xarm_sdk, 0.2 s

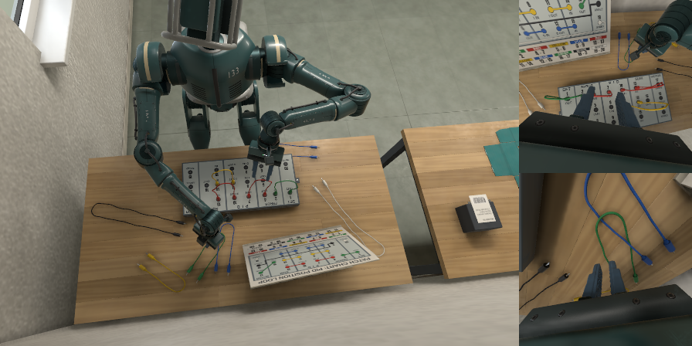R 625 -101 53, 20 -23 -95, 72 70 -2, 14. L 446 126 273, 46 -17 -87, -35 -94 0, 38. Base. Camera 782 43 1243, -33 8 -94, 11 99 4
right.set_servo_cartesian([624.8, -100.6, 53.2, -179.0, 18.1, 134.5])
right.set_gripper_position(110)
left.set_servo_cartesian([445.6, 126.1, 273.3, -179.8, -29.6, -20.7])
left.set_gripper_position(294)
base.move(0.0, 0.0, 0.0)

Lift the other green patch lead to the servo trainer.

right.set_servo_cartesian([625.0, -100.2, 39.6, -179.3, 18.1, 134.3])
left.set_servo_cartesian([445.3, 125.5, 273.2, -179.6, -29.6, -20.7])
base.move(0.0, 0.2, 0.0)
